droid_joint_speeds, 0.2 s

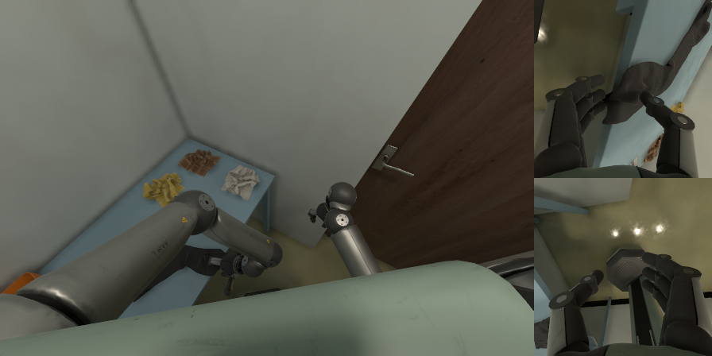R joints -12 10 -8 117 34 -105 107, 382 -271 935, 2 0 -100, -65 -76 -1, 57, tips 0 -38 145, 23 36 147, 0 36 147, -23 36 147. L joints 58 -16 -146 74 -83 -23 92, 321 155 813, 23 62 -75, 28 69 66, 51, tips 0 35 145, 23 -34 147, 0 -34 147, -23 -34 147. Torso joints 940. Base. Head -9 54. Camera 126 -12 1657, 57 -9 -81, -15 -99 0

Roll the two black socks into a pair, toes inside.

[0.00, 0.00, 0.00, 0.00, 0.00, 0.00, 0.00, 0.55, 0.000, 0.000, 0.000, 0.000, 0.000, 0.000, 0.000, 0.000, 0.000, 0.000, 0.000, 0.000, 0.06, 0.01, 0.04, 0.10, -0.05, 0.01, 0.06, 0.65, 0.000, -0.006, -0.002, 0.000, 0.000, 0.000, 0.000, 0.000, 0.000, 0.000, 0.000, 0.000, 0.000, 0.000, 0.000, 0.00, 0.00, 0.00]
